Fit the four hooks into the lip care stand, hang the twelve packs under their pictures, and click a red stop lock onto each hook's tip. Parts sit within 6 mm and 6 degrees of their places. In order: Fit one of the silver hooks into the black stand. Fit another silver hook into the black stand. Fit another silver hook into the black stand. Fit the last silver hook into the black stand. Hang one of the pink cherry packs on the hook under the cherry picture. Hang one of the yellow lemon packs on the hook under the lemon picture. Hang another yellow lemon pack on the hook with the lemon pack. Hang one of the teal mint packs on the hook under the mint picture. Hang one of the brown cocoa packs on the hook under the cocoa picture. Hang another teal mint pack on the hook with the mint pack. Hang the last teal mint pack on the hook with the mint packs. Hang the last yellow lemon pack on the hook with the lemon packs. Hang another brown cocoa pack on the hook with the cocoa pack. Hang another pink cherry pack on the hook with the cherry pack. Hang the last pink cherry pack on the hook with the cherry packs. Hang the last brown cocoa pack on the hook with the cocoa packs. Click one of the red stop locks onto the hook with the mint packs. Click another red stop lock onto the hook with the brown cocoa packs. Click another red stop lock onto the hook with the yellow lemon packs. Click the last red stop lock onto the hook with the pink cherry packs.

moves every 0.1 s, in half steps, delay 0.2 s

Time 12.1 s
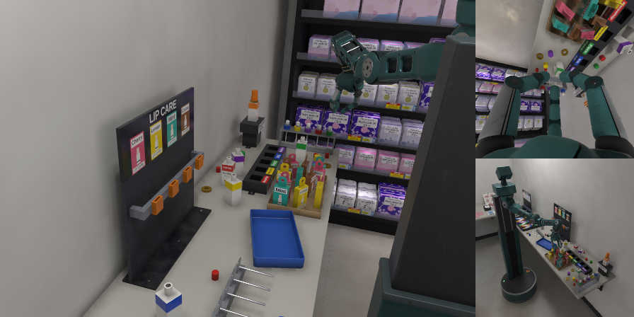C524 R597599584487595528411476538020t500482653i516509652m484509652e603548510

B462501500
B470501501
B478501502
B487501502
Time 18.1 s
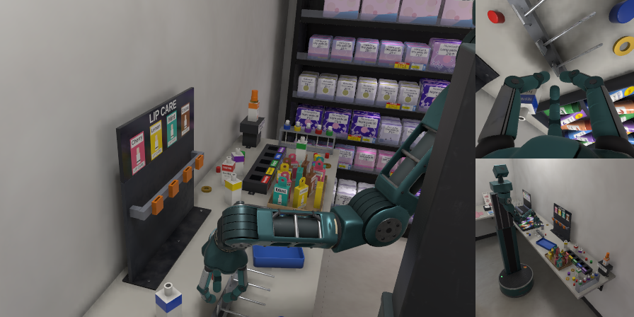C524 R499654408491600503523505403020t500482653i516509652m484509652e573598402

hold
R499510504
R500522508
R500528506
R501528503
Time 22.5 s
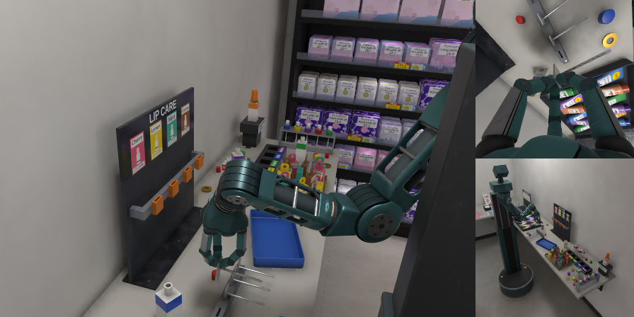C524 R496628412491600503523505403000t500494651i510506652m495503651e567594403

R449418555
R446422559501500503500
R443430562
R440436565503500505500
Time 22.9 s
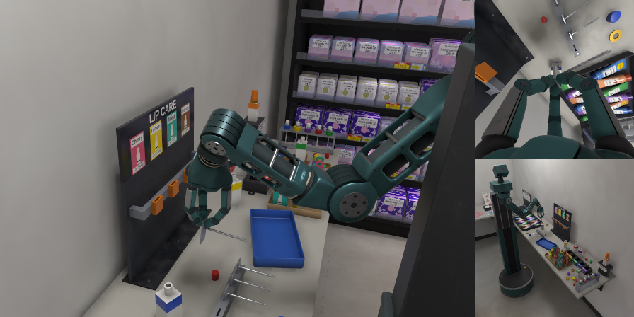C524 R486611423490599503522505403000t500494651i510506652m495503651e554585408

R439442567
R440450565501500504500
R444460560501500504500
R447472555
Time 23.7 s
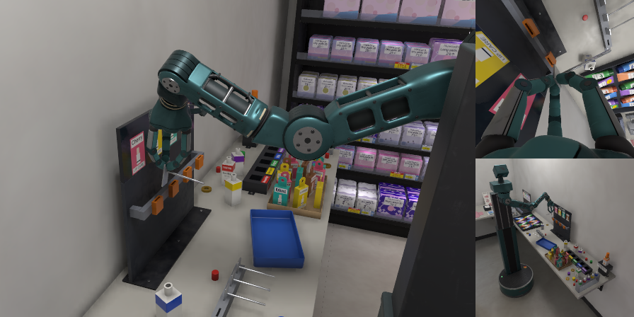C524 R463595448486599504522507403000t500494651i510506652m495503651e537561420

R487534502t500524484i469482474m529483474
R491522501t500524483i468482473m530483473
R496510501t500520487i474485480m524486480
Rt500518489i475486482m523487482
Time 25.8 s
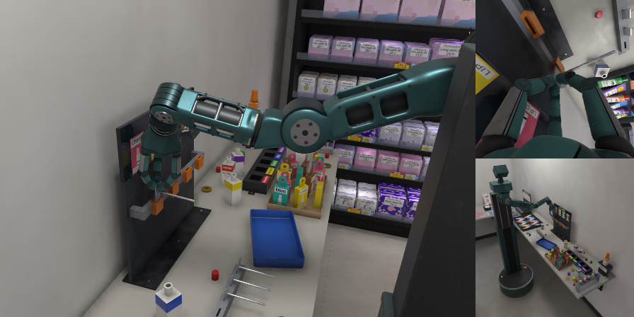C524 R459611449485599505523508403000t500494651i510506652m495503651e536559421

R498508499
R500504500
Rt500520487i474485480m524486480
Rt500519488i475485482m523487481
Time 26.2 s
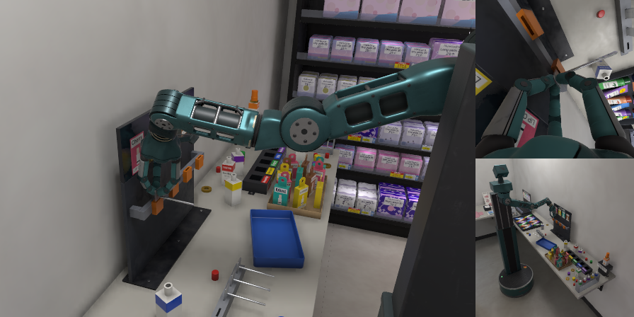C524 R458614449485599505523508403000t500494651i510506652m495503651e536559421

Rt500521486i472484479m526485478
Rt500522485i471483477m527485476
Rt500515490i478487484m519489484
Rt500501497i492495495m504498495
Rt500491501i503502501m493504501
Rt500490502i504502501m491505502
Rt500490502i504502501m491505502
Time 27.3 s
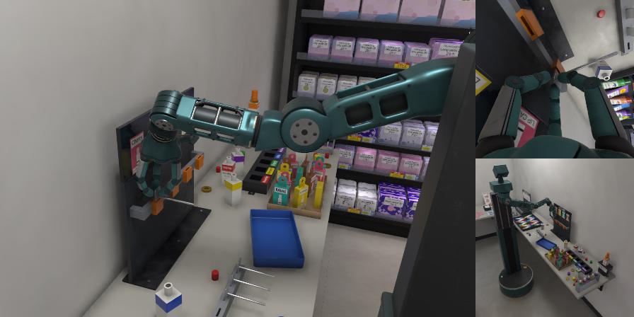C524 R458614449485599505523508403017t500483653i514508652m485509652e536559421

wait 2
R500492500i503502502
R501484498
R507472498i500500501
R519468493i498499499
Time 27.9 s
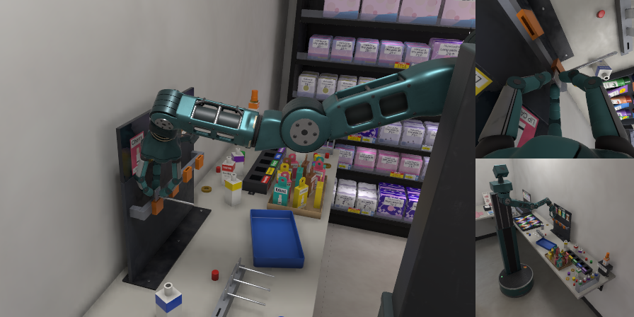C524 R458613449485599505523508403018t500484653i516509653m486508652e536559421

R543468488
R567476479t500498500i500500499m499501500
R580488471
R582498465499500497500
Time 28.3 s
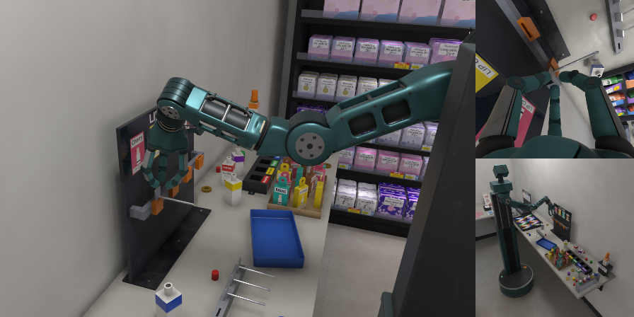C524 R466606446484599505523509403017t500483653i515509653m485508652e542570419

R577512461
R572524457499500496500
R568534456497500495500
R562540454497500495500
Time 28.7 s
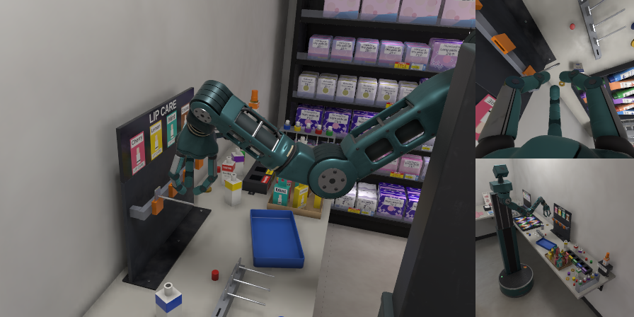C524 R481607439485599505523508403020t500482653i516509652m485509652e551581416

R556550455497500495500
R551558457499500496500
R545564462500502494500
R538568466
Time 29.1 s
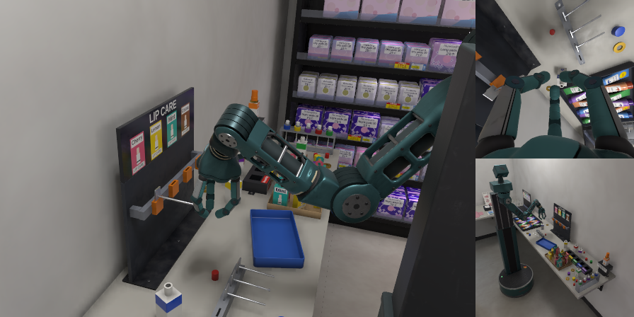C524 R494616430488599503523506403020t500482653i516509652m484509652e562591411

R528574471499500496500
R522580477
R512584487
R503586497
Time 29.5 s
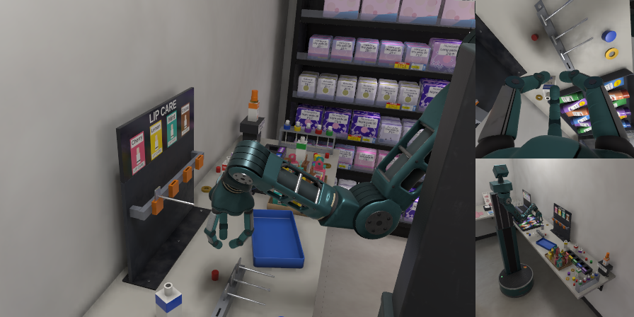C524 R502634422491600503523505403020t500482653i516509652m484509652e574599408

R500576500
R500560500
R500542500
R500526500
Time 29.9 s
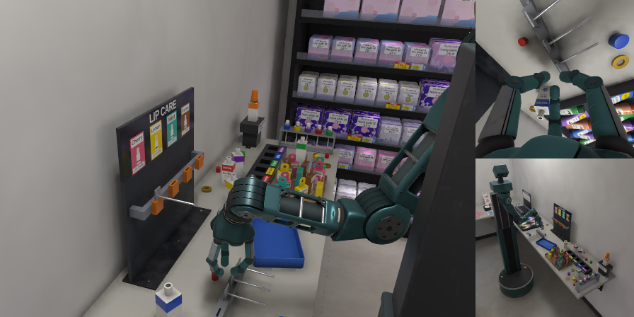C524 R503650421492600503523505403020t500482653i516509652m484509652e577600408

R500512500
hold
hold
hold
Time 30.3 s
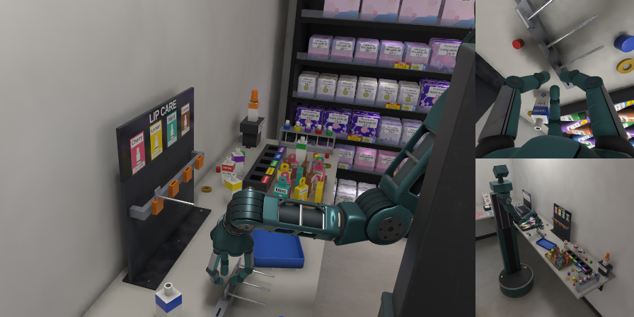C524 R503654421491600503523505403020t500482653i516509652m484509652e577600408

hold
R500514500498500499500
R501528498
R501530498
R500526500
R500520500
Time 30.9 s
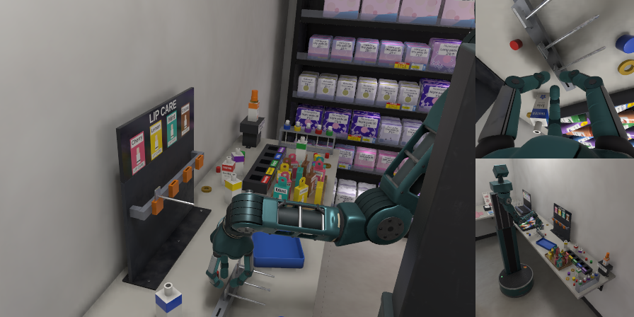C524 R503657421492600502523504403020t500482653i516509652m484509652e577600408

R500512500
hold
R500500500
Rt500503500i498499500m502499500
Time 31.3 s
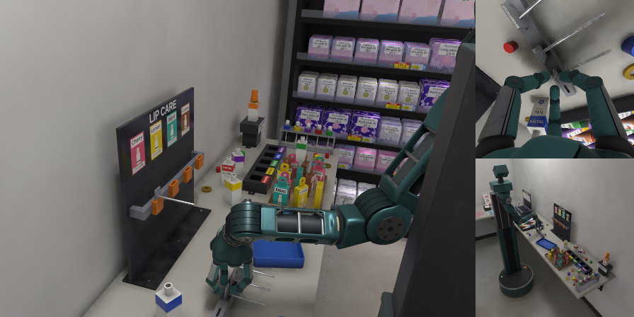C524 R503661421491600502523504403020t500482653i516509652m484509652e577600408

Rt500506500i496498500m504498500
Ri496497500m504498500
Rt500506500i495497500m504497500
Rt500506500i495497500m504497500
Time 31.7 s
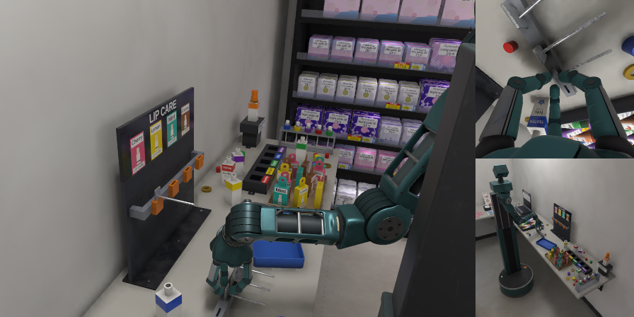C524 R503661421491600502523504403012t500487653i513507653m487507653e577600408

Rt500506500i498499500m505497500
Rt500506499i500500499m505497500
Rt500507496i491495495m507496496
Rt500516490i478487486m519489486
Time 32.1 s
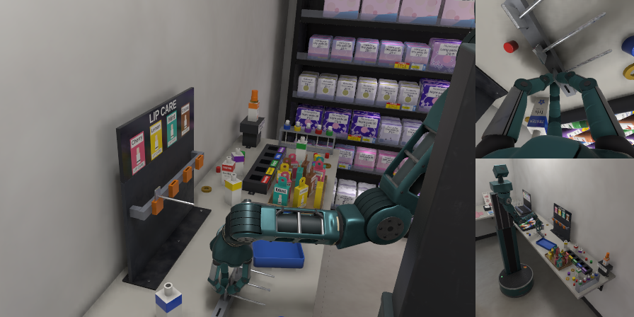C524 R502661421491600502523504403005t500492654i512507654m492505653e577600408

Rt500523485i470483478m526485478
hold
Rt500521486m524486480
Rt500522485i470483477m525486479
Rt500523484i469482475m526485477
Rt500524483i468481473m528484475
Rt500522485i471483477m525486479
R500492500t500519487i473485480m522487482
R500484500
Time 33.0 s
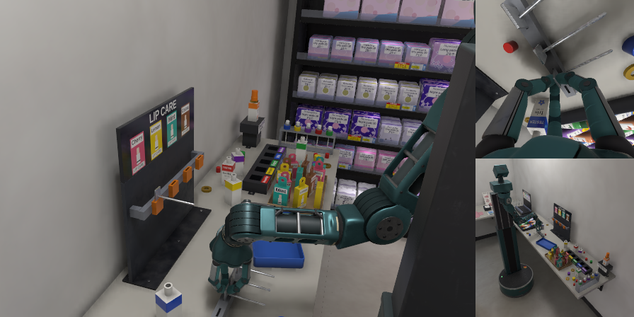C524 R502661421492600502523504403000t500494652i510506652m494503651e577600408

R500472500500500500500
R500460500
R500442500
R500426500t500522486i470483477m525486479
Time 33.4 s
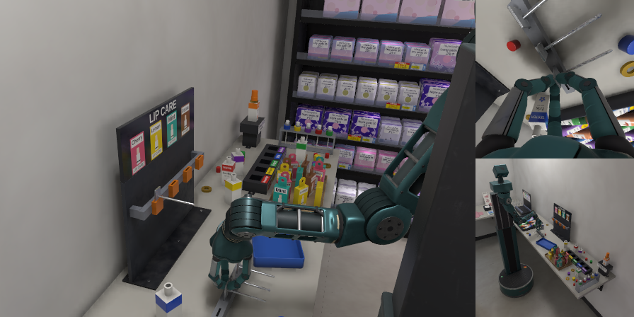C524 R503656421492600502523504403000t500494652i510506652m494503651e577600408

R500416500t500524483i467481473m528484475
R499410504t500527481i465480469m530483472
R490408518
R481408534
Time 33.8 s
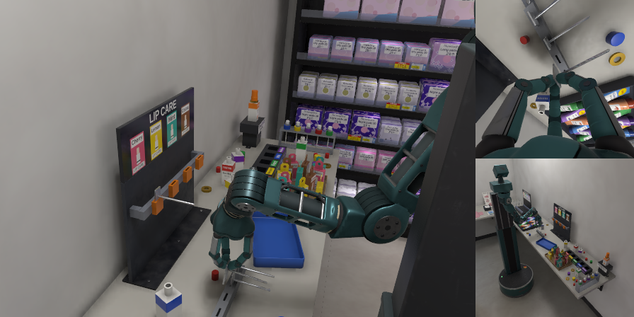C524 R502638422491600502523504403000t500494652i510506652m494503651e575599408

R474412550
R468416563502500501500t500526481
R462422570
R456426574502502501500
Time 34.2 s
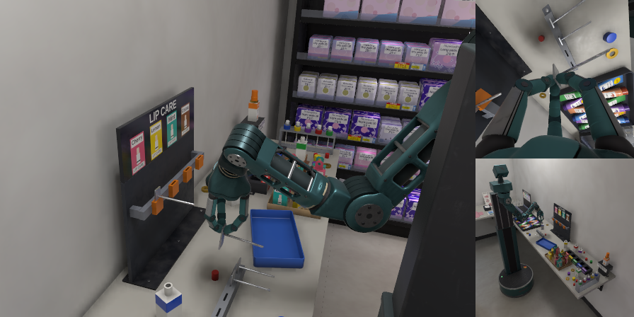C524 R497619431491600503523505403000t500494651i510506652m494503651e565593412

R453432577501502503500
R448438578
R445444577501500504500
R442450578503500505500
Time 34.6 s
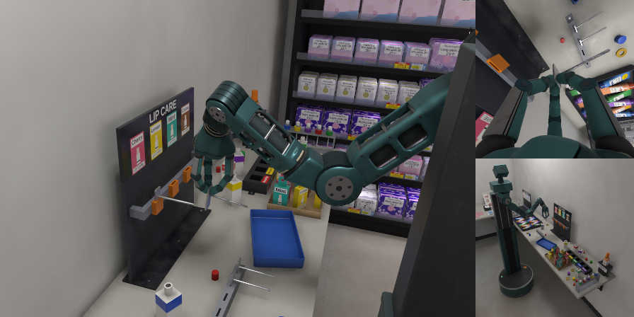C524 R487605448490599503522505403000t500494651i510506652m494503651e553582420

R441458574503500505500
R444468566502500507500
R450484554
R458500541501498504500
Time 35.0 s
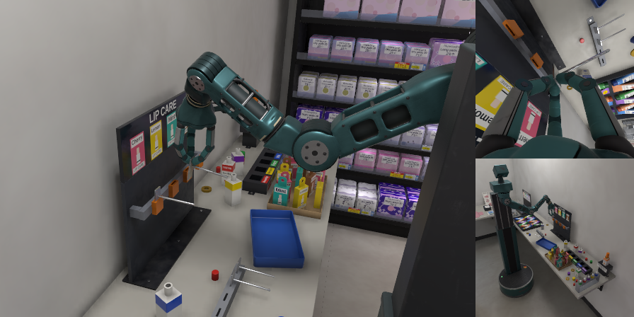C524 R475596464487599504522507403000t500494651i510506652m494503651e543569429

R469520526
R480536511
R487534502
R491524501t500524483i467481472m528484475
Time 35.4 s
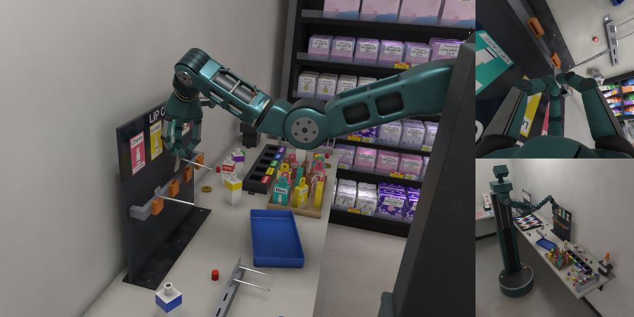C524 R468599470486599504523507403000t500494651i510506652m494503651e541562432

Rt500522485i470483476m525486478
R500504500t500519488i473485481m522488483
Ri473485480
hold
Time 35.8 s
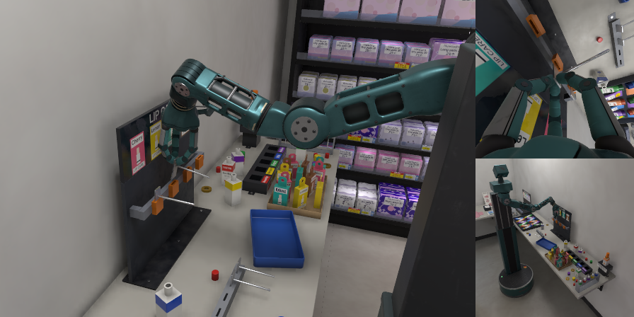C524 R466603470486599504523507403000t500494652i510506652m494503651e540562432

hold
R501508496
R504518495499500502500
R503520497
R503516499
R500512500
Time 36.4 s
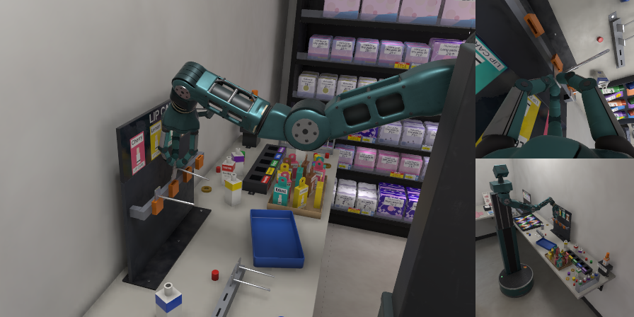C524 R467605470485599504523507403000t500494652i510506652m494503651e542564432

R500512500
R496512501
R491512503
R489516503t500520487i472484479m523487481
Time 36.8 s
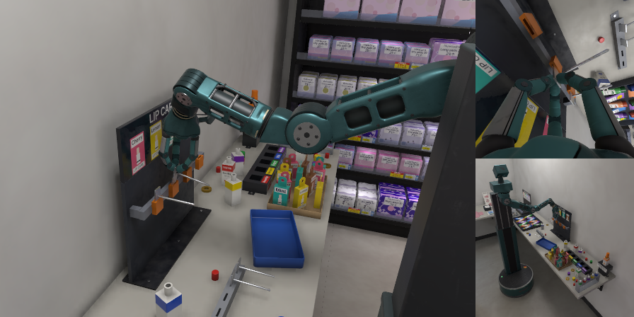C524 R467608470485599504523507403000t500494652i510506652m494503651e542565432

R489520503t500523484i469482474m526485477
R493522502t500525482i466480471m529483474
R496518501t500524483i467481473m528484475
R497512501t500519488i473485481m522488483
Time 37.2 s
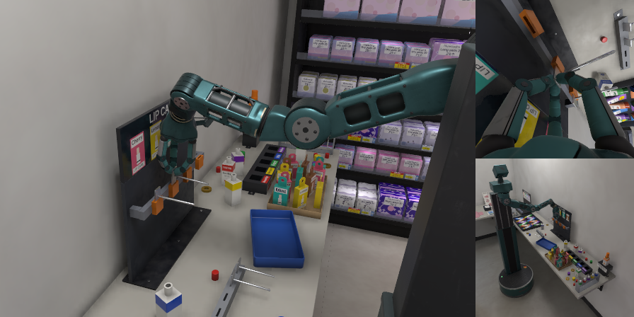C524 R465610470485599504523507403000t500494652i510506652m494503651e540562432

R497508501t500522486i470483477m525486479
Rt500524483i467481473m527484475
Rt500522485i470483477m525486479
R498502499t500524483i468481473m527484475
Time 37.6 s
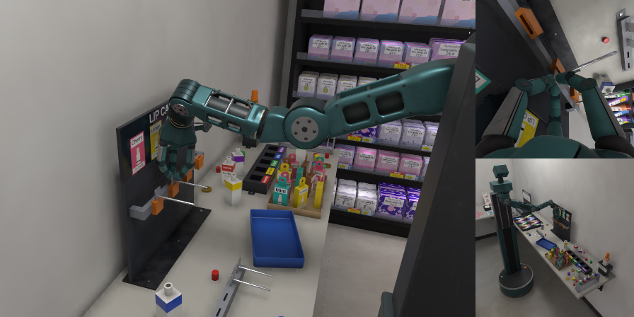C524 R465614470485599504523507403000t500494652i510506652m494503651e540562432

Rt500527481i465480469m530483472
Rt500526481i465480470
Rt500518487i473484479m522487481
Rt500503496i490494493m506497495
Rt500491500i503502499m493504501
Rt500490501i504502500m491505502
Rt500490502i504502501m491505503
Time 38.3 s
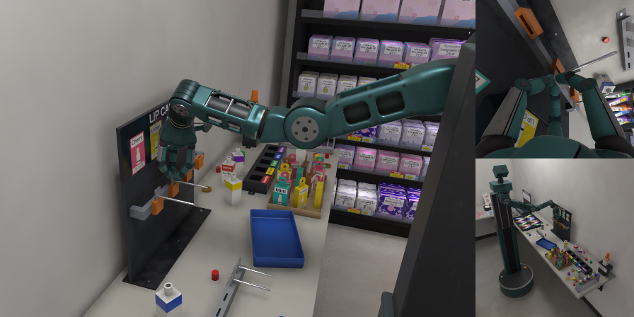C524 R465614470485599504523507403000t500493651i510506652m494503651e540562432

Rt500496501
Rm499501500
Rt500501500
hold
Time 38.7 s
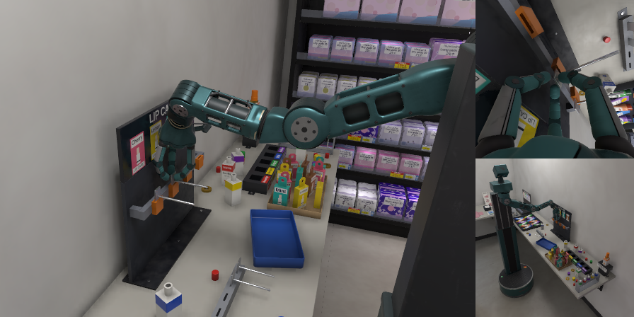C524 R464614470485599504523507403018t500482652i514508652m485509653e540562432

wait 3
R499502502
Ri501501501
hold
R500504500
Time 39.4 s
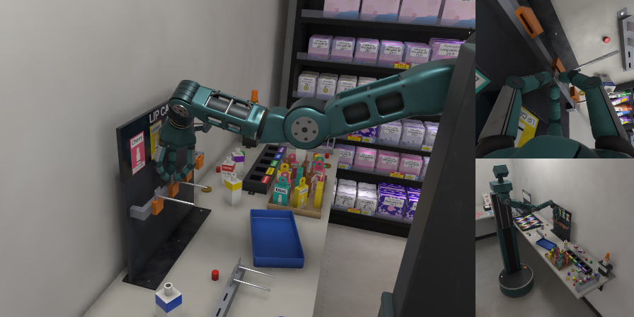C524 R464614470485599504523507403017t500483652i514508652m486508652e540562432

hold
R500502500
R500496500
R502486501
R507474498
R518466495i499500500
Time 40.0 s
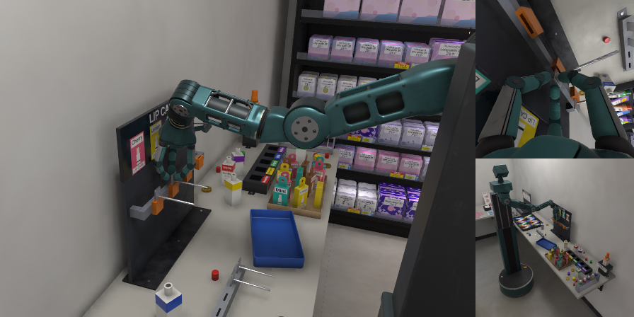C524 R464613470485599504523507403017t500483652i515508653m486508652e540562432

R546468487
R570474478t500499500i501500499m499501500
R580488464
R579500455501500498500t500499500i501501500
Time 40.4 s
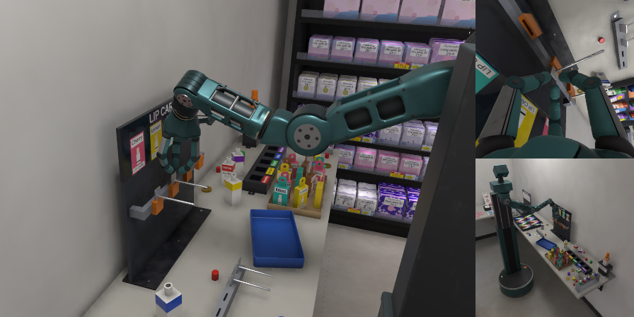C524 R469607469484599504523508403017t500483652i514508653m486508652e543568431

R574514445499500496500
R567524439
R562534436497500495500
R556542436498500493500
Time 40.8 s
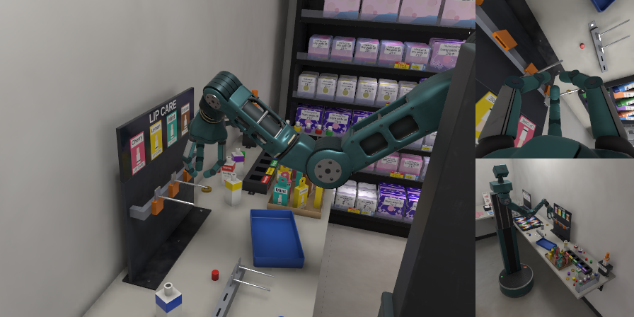C524 R487607458485599504523508403019t500482652i516509653m485509652e557586424

R549552436
R544558438499500496500
R539564441497500495500
R533570449497500495500
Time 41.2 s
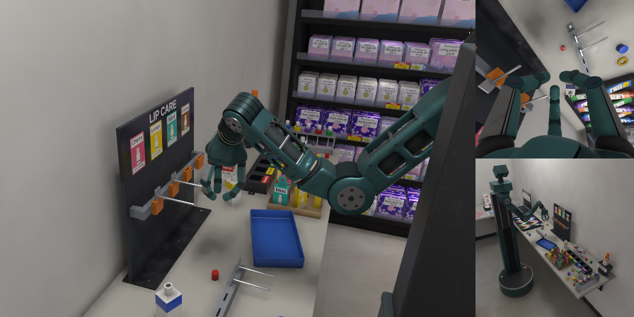C524 R497615446488599504523506403020t500482652i516509653m485509652e565593418

R523576459499500496500
R516580467
R510584482
R504584495
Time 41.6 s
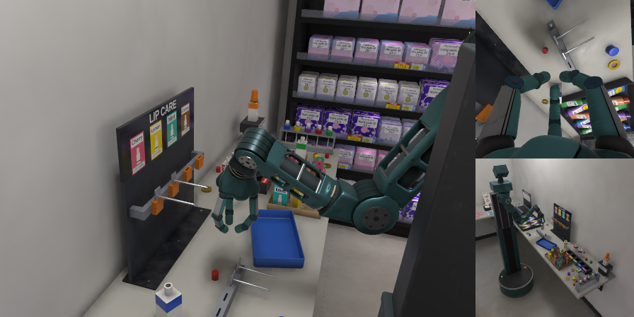C524 R504630435491600503523505403020t500482652i516509653m485509652e575599413

R500574500
R500558500
R500540500
R500524500
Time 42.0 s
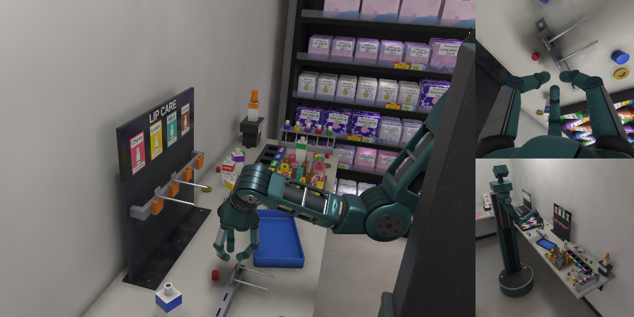C524 R506649433491600503523505403020t500482652i516509653m485509652e580602412

R500512500
hold
hold
hold
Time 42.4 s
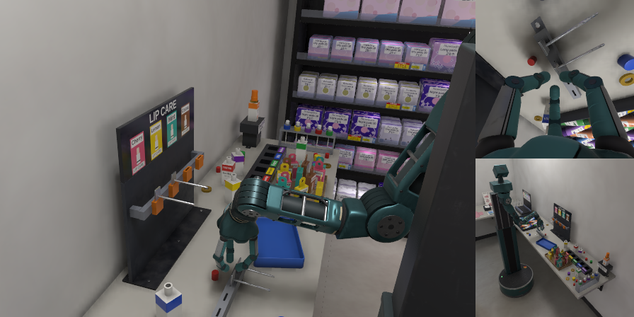C524 R506654433491600503523505403020t500482652i516509653m485509652e581602412

hold
R502514501499500497500
R504526501
R504530501
R502528501
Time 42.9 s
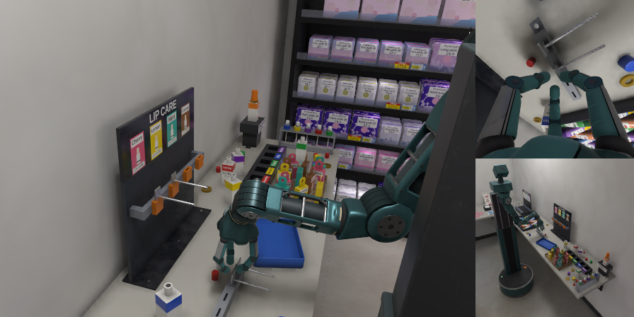C524 R506657433492600502523504403020t500482652i516509653m485509652e580602412

R500520500
R500510500
hold
hold
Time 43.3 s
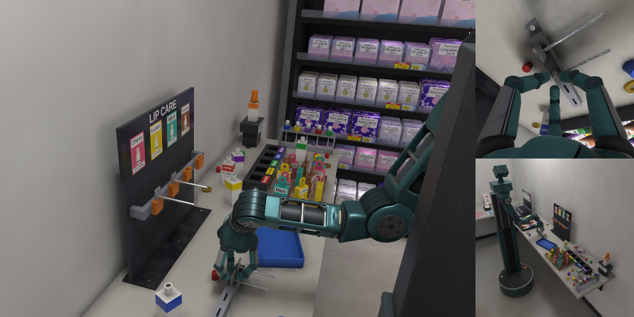C524 R506661433492600502523504403020t500482652i516509653m485509652e581602412

Rt500503500i497498500m502499500
Rt500505500i495497500m504498500
Rt500505500
Rt500505500i495497500m504498500
Rt500505500i495497500m504498500
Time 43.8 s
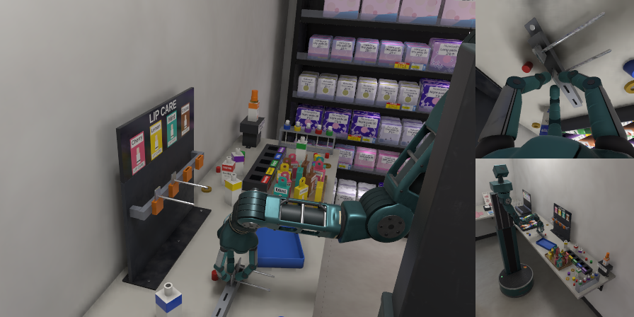C524 R506661433492600502523504403013t500486652i513507653m487508652e581602412

Rt500500499i499499500m504498500
Rt500499500m505497500
Rm505497500
Rm506497499
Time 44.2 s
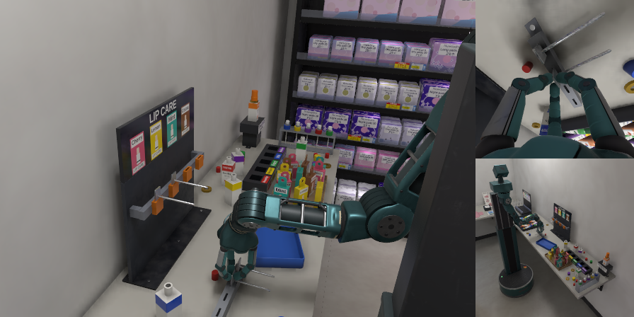C524 R506661433492600502523504403008t500488653i511506654m490506653e581602412

Rt500511494i484491490m514492490
Rt500521487i471484479m526485478
Rt500526481i464479467m533481467
Rt500523483i464479468m532482469
